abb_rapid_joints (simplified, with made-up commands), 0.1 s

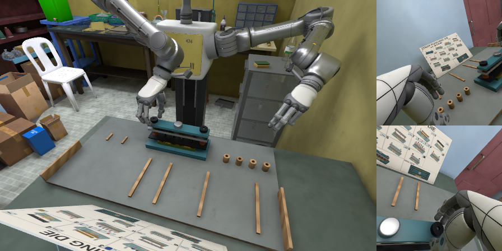R joints 123 26 -109 87 -89 73 -71, 610 44 126, 0 0 -100, 89 -46 0, 36, tips 14 24 134, 25 77 135, 6 77 135, -11 43 72. L joints 83 113 -88 120 123 -25 -4, 549 460 152, 18 -34 -93, -93 26 -27, 37, tips 14 -24 134, 25 -77 135, 7 -77 135, -11 -43 71. Torso joints 619. Base. Camera 1085 298 517, -75 -20 -63, -27 96 2
T_ROB_R: MoveAbsJ [123.1,26.4,-109.0,86.7,-88.7,73.0,-70.5], v10, fine, tool0;
T_ROB_R: g_MoveTo 36.5;
T_ROB_R: Set_thumb [14.3,24.5,133.9];
T_ROB_R: Set_index [25.2,76.9,135.0];
T_ROB_R: Set_middle [6.4,77.4,135.4];
T_ROB_R: Set_ring [-10.5,43.4,71.5];
T_ROB_L: MoveAbsJ [82.6,113.3,-88.2,120.0,122.5,-24.8,-3.7], v10, fine, tool0;
T_ROB_L: g_MoveTo 37.0;
T_ROB_L: Set_thumb [14.2,-23.8,133.7];
T_ROB_L: Set_index [25.5,-77.3,135.5];
T_ROB_L: Set_middle [7.1,-76.7,135.3];
T_ROB_L: Set_ring [-11.0,-43.0,71.1];
Set_torso [619.2];
Set_base [0.0,0.0,0.0];

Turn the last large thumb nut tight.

T_ROB_R: MoveAbsJ [122.0,32.7,-107.8,93.1,-94.6,60.9,-86.5], v300, fine, tool0;
T_ROB_R: g_MoveTo 36.8;
T_ROB_R: Set_thumb [14.3,24.4,133.9];
T_ROB_R: Set_index [25.1,76.8,135.1];
T_ROB_R: Set_middle [6.4,77.6,135.5];
T_ROB_R: Set_ring [-10.5,43.4,71.6];
T_ROB_L: MoveAbsJ [82.6,113.3,-88.1,120.0,122.5,-24.9,-3.6], v10, fine, tool0;
T_ROB_L: g_MoveTo 37.2;
T_ROB_L: Set_thumb [13.9,-23.9,133.7];
T_ROB_L: Set_index [26.0,-77.0,135.5];
T_ROB_L: Set_ring [-11.0,-43.0,71.2];
Set_base [-0.1,0.1,0.0];
